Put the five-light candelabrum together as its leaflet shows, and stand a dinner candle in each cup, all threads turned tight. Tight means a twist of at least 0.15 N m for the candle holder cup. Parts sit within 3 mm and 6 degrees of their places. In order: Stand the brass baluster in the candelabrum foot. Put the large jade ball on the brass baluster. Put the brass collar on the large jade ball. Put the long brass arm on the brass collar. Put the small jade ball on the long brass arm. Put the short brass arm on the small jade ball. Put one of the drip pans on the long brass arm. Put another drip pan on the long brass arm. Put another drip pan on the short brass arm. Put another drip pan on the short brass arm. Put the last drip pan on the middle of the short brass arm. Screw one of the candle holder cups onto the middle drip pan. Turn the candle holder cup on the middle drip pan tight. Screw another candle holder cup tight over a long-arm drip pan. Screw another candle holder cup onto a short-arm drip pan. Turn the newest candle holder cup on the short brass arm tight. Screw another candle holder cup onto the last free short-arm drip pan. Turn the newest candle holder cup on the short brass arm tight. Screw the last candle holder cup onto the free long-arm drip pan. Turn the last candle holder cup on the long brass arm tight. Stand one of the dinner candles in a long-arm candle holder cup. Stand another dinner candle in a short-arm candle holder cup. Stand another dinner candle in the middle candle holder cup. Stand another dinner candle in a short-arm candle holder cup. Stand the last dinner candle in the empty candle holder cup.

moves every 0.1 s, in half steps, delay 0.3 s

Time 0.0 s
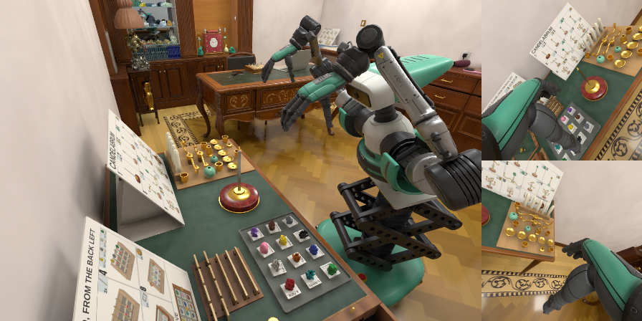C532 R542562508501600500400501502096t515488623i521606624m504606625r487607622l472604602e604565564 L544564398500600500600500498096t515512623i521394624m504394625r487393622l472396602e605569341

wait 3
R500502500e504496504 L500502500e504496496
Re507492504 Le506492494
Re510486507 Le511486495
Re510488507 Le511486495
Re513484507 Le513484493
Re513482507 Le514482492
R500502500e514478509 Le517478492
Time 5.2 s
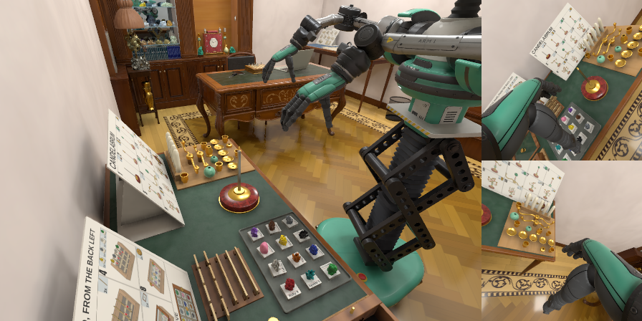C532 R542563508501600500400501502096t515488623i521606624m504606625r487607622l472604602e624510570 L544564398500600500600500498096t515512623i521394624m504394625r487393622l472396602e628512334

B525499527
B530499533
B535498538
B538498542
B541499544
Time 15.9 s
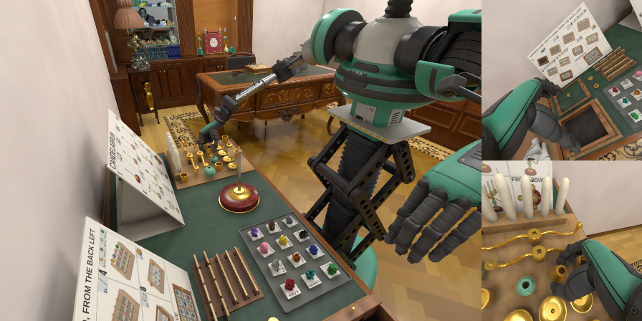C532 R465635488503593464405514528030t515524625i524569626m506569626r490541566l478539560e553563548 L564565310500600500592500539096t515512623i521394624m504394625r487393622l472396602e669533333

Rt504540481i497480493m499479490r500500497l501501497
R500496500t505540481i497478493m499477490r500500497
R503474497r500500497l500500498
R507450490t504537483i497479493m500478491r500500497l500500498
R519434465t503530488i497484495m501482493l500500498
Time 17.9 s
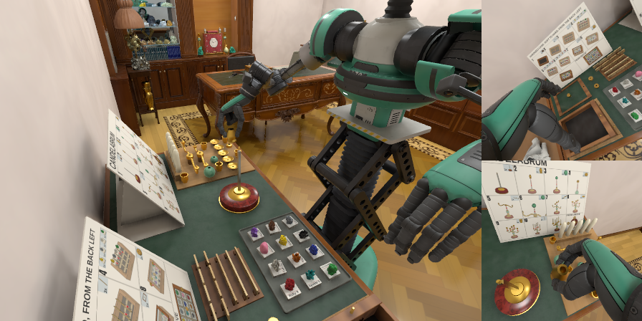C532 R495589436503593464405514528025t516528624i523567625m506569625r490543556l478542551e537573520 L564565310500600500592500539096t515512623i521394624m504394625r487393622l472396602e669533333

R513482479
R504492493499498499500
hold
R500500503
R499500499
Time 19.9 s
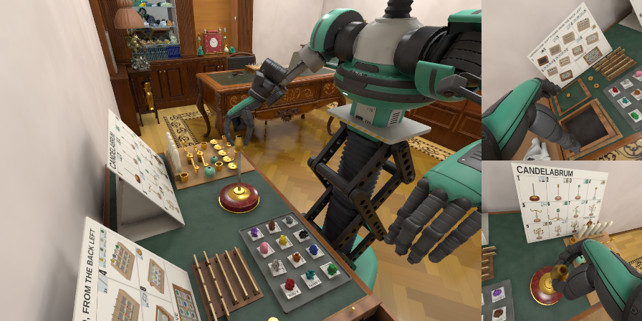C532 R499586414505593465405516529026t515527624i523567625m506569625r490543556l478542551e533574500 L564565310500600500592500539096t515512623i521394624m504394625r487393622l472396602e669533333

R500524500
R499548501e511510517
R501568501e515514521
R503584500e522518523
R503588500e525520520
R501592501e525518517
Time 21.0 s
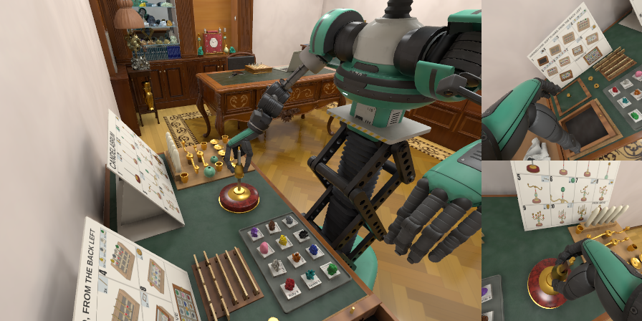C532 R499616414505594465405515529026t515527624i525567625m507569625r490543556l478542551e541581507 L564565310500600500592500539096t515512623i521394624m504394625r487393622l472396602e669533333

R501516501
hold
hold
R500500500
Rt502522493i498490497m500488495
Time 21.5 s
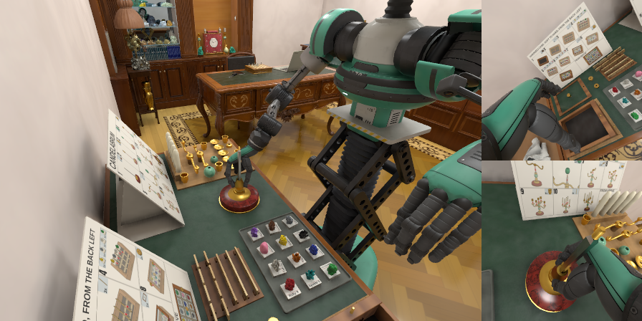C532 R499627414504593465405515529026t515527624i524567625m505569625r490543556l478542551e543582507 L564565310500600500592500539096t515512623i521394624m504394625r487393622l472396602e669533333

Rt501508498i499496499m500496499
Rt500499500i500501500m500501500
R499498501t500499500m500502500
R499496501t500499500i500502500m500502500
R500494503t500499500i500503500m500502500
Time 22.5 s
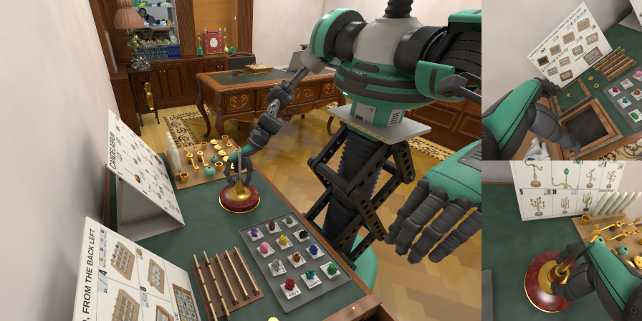C532 R499624415504593465406516529042t515518624i524575625m505576625r490542557l478542552e543582508 L564565310500600500592500539096t515512623i521394624m504394625r487393622l472396602e669533333

R442474567494504511500r500498503l500500502e495474564
R434488575493506513500r500499503l500500502e499470568
R432508577493506515500e507474568
R434522575493506515500r500500502e514478561
R437536570494504514500r500501502e518484550
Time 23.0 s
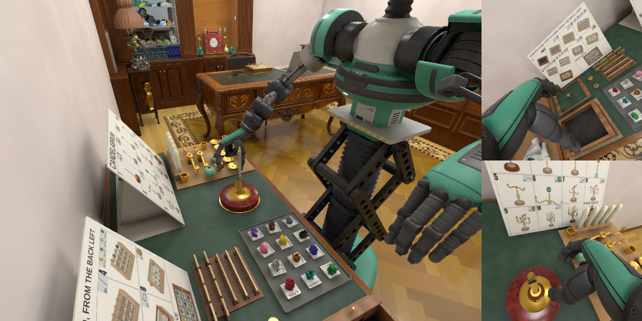C532 R488616429497592461406510531058t515510625i524583625m506583625r490539564l478540558e542577521 L564565310500600500592500539096t515512623i521394624m504394625r487393622l472396602e669533333

R442542564494504511500e515486538
R455538549496504510500l501499500
R471528533
R484512515
hold
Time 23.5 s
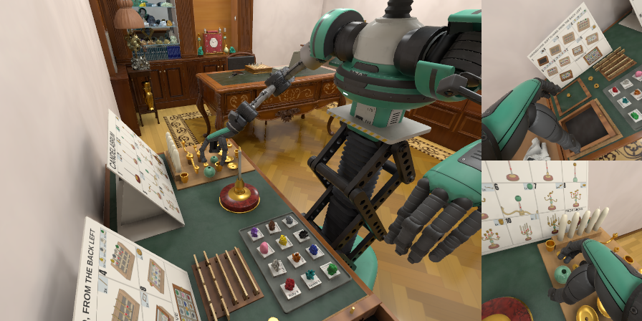C532 R472624446485589457406501535058t515510625i524583625m506583625r490540566l478539559e545572532 L564565310500600500592500539096t515512623i521394624m504394625r487393622l472396602e669533333

hold
hold
R500522500
R500544500
R500554500
R500544500
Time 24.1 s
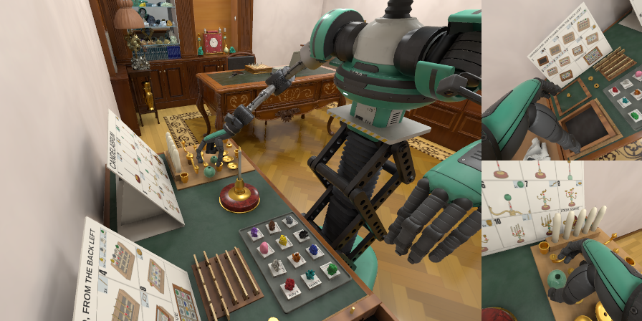C532 R470625448484589456406500535058t515510625i524583625m506583625r490540566l479539559e546573533 L564565310500600500592500539096t515512623i521394624m504394625r487393622l472396602e669533333

R500526500
hold
hold
hold
Rt500505500i499494500m500495500
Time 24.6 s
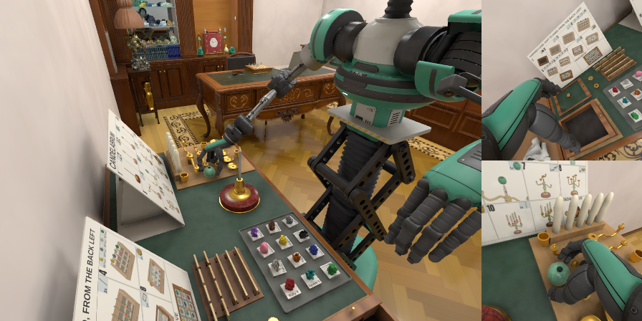C532 R470636448484589456406500535058t515510625i524583625m506583625r490540566l479539559e547576530 L564565310500600500592500539096t515512623i521394624m504394625r487393622l472396602e669533333

Rt500511500i499488500m500489500
Rt500511500i500488500m500488500
Rt500511500i500491500m500490500
Rt501509498i499497500m500497499r500500499
Rt502528492i498490497m500490496r500500497l500501498
Rt504542483i498481494m499482492l501500497
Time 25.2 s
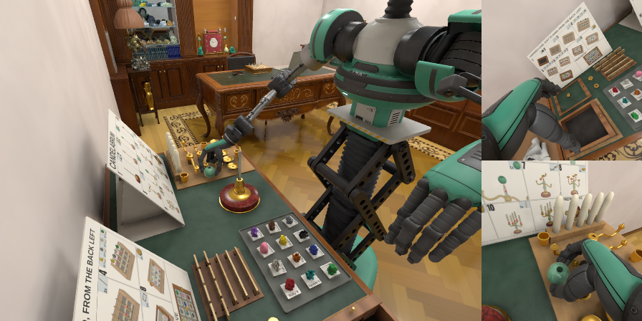C532 R470636448484589457406500535040t515518625i524573625m506573626r490540566l479539559e547576530 L564565310500600500592500539096t515512623i521394624m504394625r487393622l472396602e669533333

Rt504542483i498479494m499480492r500500497l501500497
R500484500t504543482i497475493m499476491r500500497l501501498
R501458499r500500497l501500498
R511430492t504542482r500500497l500500498e488478517
R530410479t503540484i498478494m500479492r500500497l500500498e488480514
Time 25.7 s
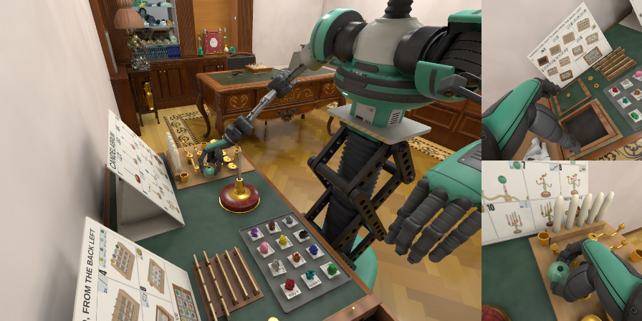C532 R470635448484589457406501535037t516522624i524573625m505574625r490540562l479539556e547576530 L564565310500600500592500539096t515512623i521394624m504394625r487393622l472396602e669533333

R546404467t503537486i499480494m501481493l500500498e489488505
R557408459500502500500t502534488i499481495m501482494r500501497l500501498e490498493
R560412456t502532489i498482495m500483494e489504483
R562412454t502531490i498484496m499484495l500501499e486506471
R563414453t503530491r500501499l500501499e484510463
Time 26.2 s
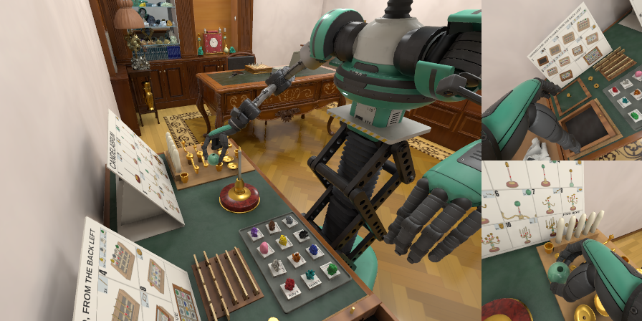C532 R478615442484589457407500536037t515521624i524572625m506573625r490540558l479540553e545572532 L564565310500600500592500539096t515512623i521394624m504394625r487393622l472396602e669533333

R563412453t503529491i498485496m500485495e480512453
R563414453501502499500r500501499l500501499e477512442
R562416454r499501499e474510433
R553426460t503532490i498483496m500483494r499502499e477506436
R540446470499500499500t503534489i498482496m500482494e481504449
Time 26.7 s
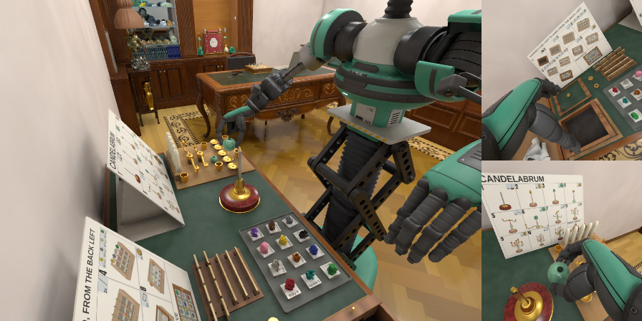C532 R494593431483589457407500537037t515520624i524572625m506573625r490542556l478542551e541575523 L564565310500600500592500539096t515512623i521394624m504394625r487393622l472396602e669533333

R524466482
R511484492i497482495
Rt504533489i497483495m499483494
Rt503532490
hold
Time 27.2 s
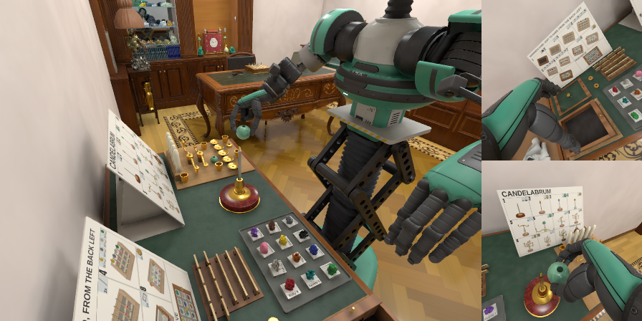C532 R503581424483589457407501537037t515520624i525572626m507573625r490543556l478542551e537576512 L564565310500600500592500539096t515512623i521394624m504394625r487393622l472396602e669533333

R496500490
R488502470501500499500
R482506459503500497500
R481510457501500496500
R486512469501500496500
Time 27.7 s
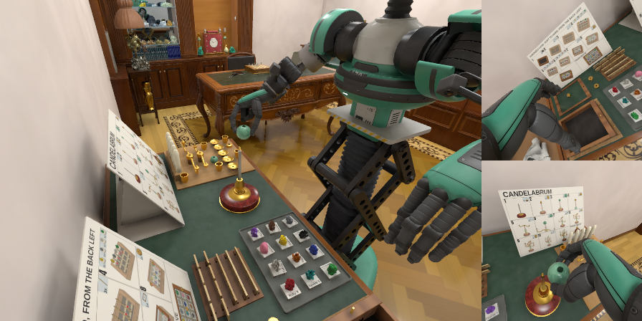C532 R502581421484589457407501537037t515520624i524572625m506573625r490543556l478542551e536576509 L564565310500600500592500539096t515512623i521394624m504394625r487393622l472396602e669533333

R493514484
R499516496
R501518501
R501514501
hold
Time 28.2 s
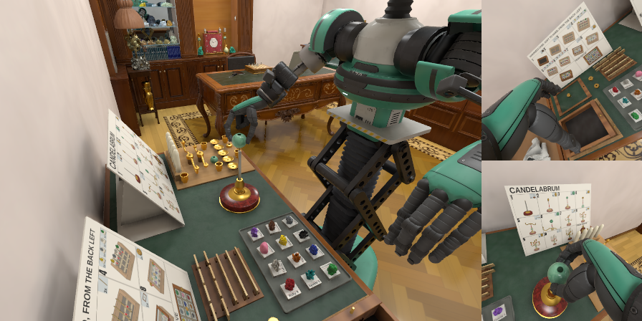C532 R499585415486590459407503537037t515520624i524572625m506573625r490543556l478542551e535576503 L564565310500600500592500539096t515512623i521394624m504394625r487393622l472396602e669533333

hold
hold
R500510500
R500524500t504533489
R500546500
R500562503e517510520
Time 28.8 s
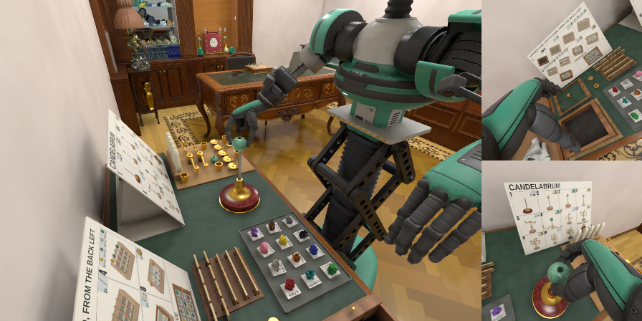C532 R499587415486590458407503537037t515520624i524572625m506573625r490543556l478542551e536577504 L564565310500600500592500539096t515512623i521394624m504394625r487393622l472396602e669533333

R500578503e519512523
R501584501e519512520
R501582501
R499572501
R500552500499500499500
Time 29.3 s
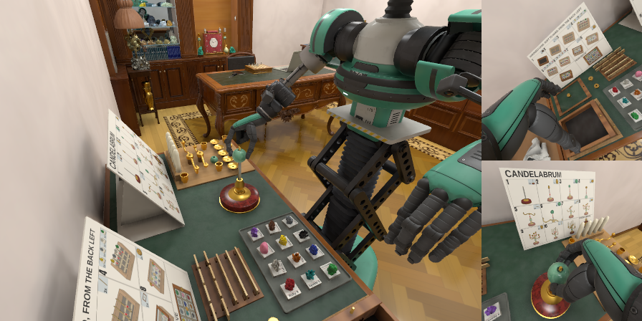C532 R499602415486590459407503537037t515520624i524572625m506573625r490543556l478542551e541580508 L564565310500600500592500539096t515512623i521394624m504394625r487393622l472396602e669533333

R501532501
R501514501
hold
R500502500
Rt503535488i497482495
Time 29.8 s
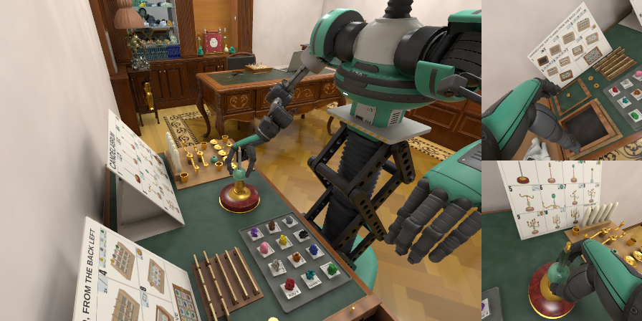C532 R499616415487590458407504537037t515520624i524572625m506572625r490543556l478542551e544582510 L564565310500600500592500539096t515512623i521394624m504394625r487393622l472396602e669533333

Rt502527493i498487497m500488496
Rt501509498i499495499m500496499
R500500503t500499500i501500500m500501500
Rt500499500i500501500m500501500
R501498501t500499500i500502500m500502500
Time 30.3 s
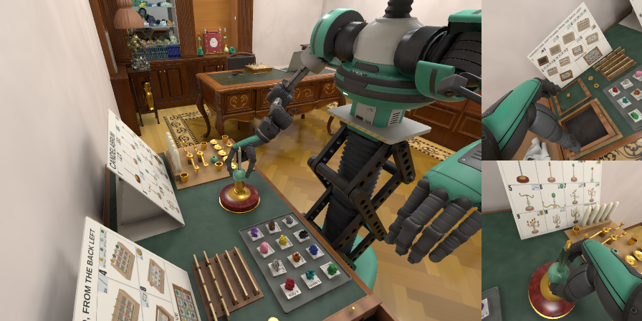C532 R499616415487590458407503537038t516519624i524572625m506573625r490543556l478542551e544582510 L564565310500600500592500539096t515512623i521394624m504394625r487393622l472396602e669533333

R501496501t500499500i500503500m500502500
R501490504t500495500i500506500m500505500r500499501l500499501
R503472517t499493500i500508500m500508500r500499502
R505460534t499495500i500505500m500505500r500498506l501498505
R499474565507500499500t500498500r500499504l501499503e493478554
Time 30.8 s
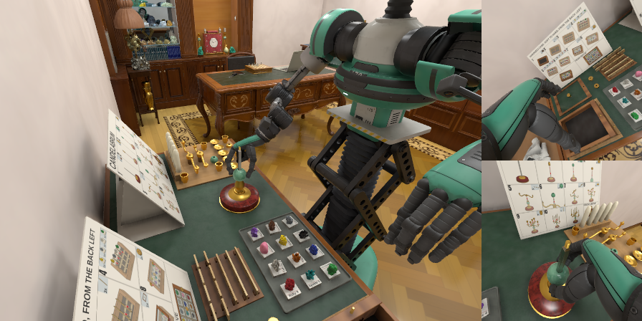C532 R499615416487590458407504537046t516515625i524576625m506576625r490543556l478542551e544582510 L564565310500600500592500539096t515512623i521394624m504394625r487393622l472396602e669533333

R490498590513498496500r500499507l501499506e497468575
R483516609516498493500t500501500e503462586
R482522614517498492500r500499503l500499504e511456589
R482524614517498492500r500500502e513450585
R482522614517498495500e514442581
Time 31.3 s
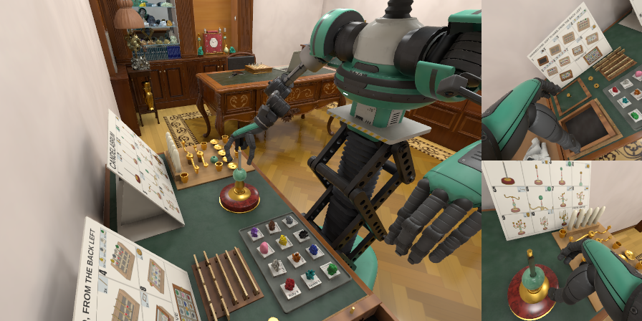C532 R498612433489593464407503537055t515511625i524581625m506581625r490541564l479539558e544576525 L564565310500600500592500539096t515512623i521394624m504394625r487393622l472396602e669533333

R482524614517500495500r500500501e516438577
R482524614516500493500l501500500e516434568
R481524613517498492500e513428562
R481526613519498493500
R481524613517498495500
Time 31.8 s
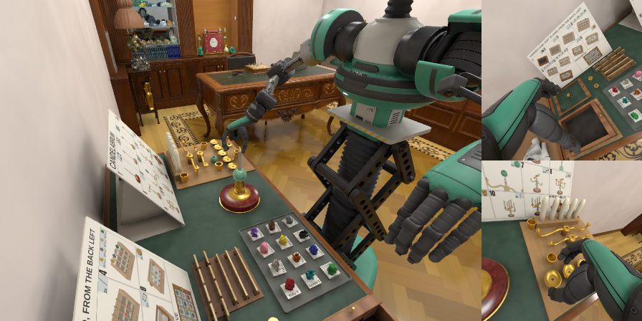C532 R494618463495597478407503536055t515512625i524581625m506581625r490540566l478539559e548561545 L564565310500600500592500539096t515512623i521394624m504394625r487393622l472396602e669533333

R484524613516498493500
R482524611516500493500
R484524607516500493500
R486518586513500496500
R492512561510498496500
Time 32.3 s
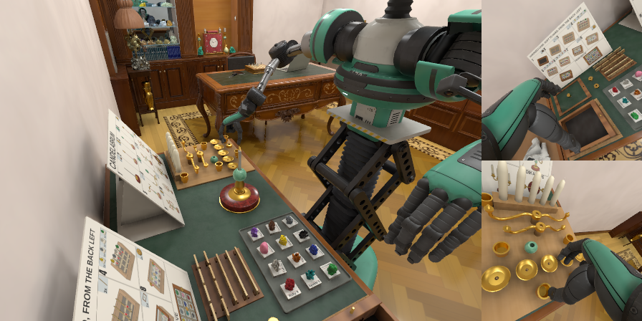C532 R490624492501600492407504535055t515512625i524581625m506581625r490540566l479539559e551543557 L564565310500600500592500539096t515512623i521394624m504394625r487393622l472396602e669533333

R495506530
R498502510503500500500
R500500500
R501500499
R500504500t500503500i500497500m501497500
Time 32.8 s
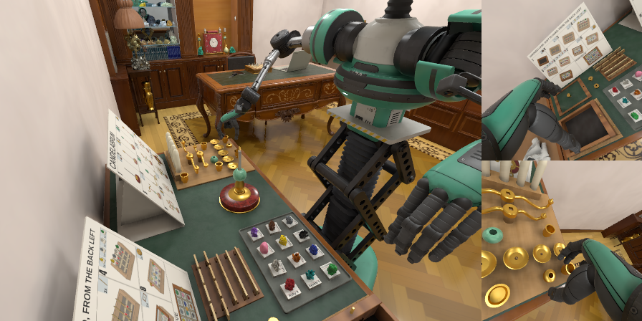C532 R487627506504600499406504535055t515512625i524581625m506581625r490540566l479539559e552535559 L564565310500600500592500539096t515512623i521394624m504394625r487393622l472396602e669533333

R500524500t500505500i500495500m501495500
R499544501i500495500m500495500
R499552501t500505500i500495500m500495500
R500546500t500504500i500495500m500495500
R501530499t500504500
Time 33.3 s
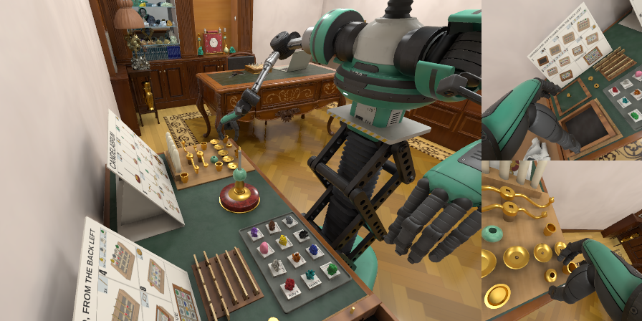C532 R487632506504600499406504535047t515515625i524577625m507577625r490540566l479539559e552539559 L564565310500600500592500539096t515512623i521394624m504394625r487393622l472396602e669533333

Rt500503500i499498500
Rt500512498i499494499m500494499r500500498l500501498
Rt501520495i499490498m499491497r500500497l501500497
Rt499501500i500499500m500499500r500500501l500500501 L500500500
Rr500500502
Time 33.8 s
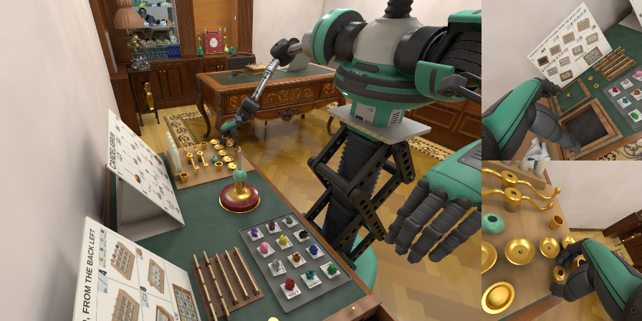C532 R487638506503600499406503535033t516523624i523571625m507571625r490540566l479539559e552544557 L564565310500600500592500539096t515512623i521394624m504394625r487393622l472396602e669533333

Rt501512497i499495499m500494498r500500501l500500501
Rt503531489i498485496m499485495r500500497l500500497
Rt505541480i498479493m499479491l501500497
Rt504538481r500500497
R500494500t504538481i498479493m500479491r500500497l501501498
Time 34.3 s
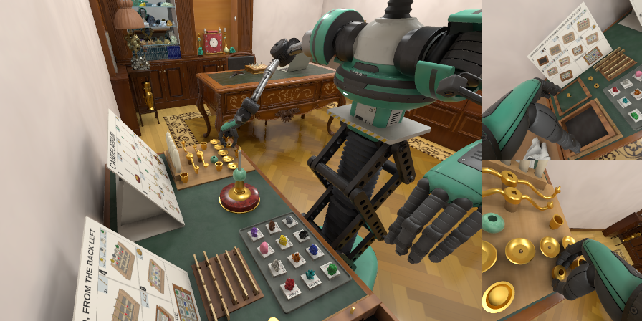C532 R487638506503600499406503535022t516530623i523567625m506568624r490540565l479539558e552544557 L564565310500600500592500539096t515512623i521394624m504394625r487393622l472396602e669533333

R500474497l501501498
R502452487r500500497l500500498
R506440458t505532485i496484494m498481492r500500497l500500498
R513438427t505527490i497487496m497484494l500500498
R517440408t506529488i497486495m497482493r500501497l500501498
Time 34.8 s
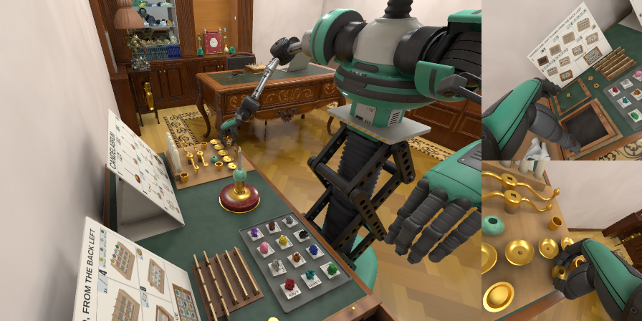C532 R488634506503600499406503535020t514531623i525565625m508568625r490540561l479540555e552542558 L564565310500600500592500539096t515512623i521394624m504394625r487393622l472396602e669533333

R517442403500502500500t506532486i497484494m499481492l500501498e479554467
R517442403t505533485
R517442403m500483493r500501499l500501499
R520444403i498483494
R519444401
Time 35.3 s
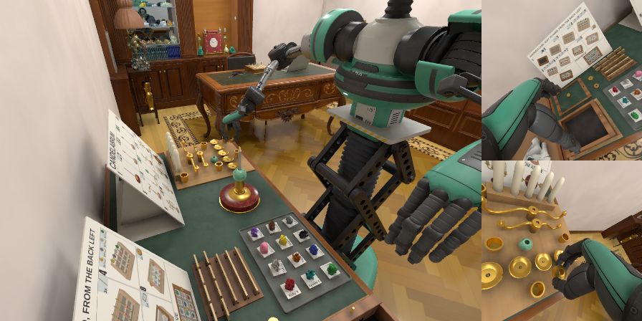C532 R491619484503600499407503536021t516530623i523566625m506566625r490541557l478541551e548551552 L564565310500600500592500539096t515512623i521394624m504394625r487393622l472396602e669533333

R519442401r499502499
R517442403500502500500
R519444404e456532403
R519446404e448508403
R517450411499500499500e428456422
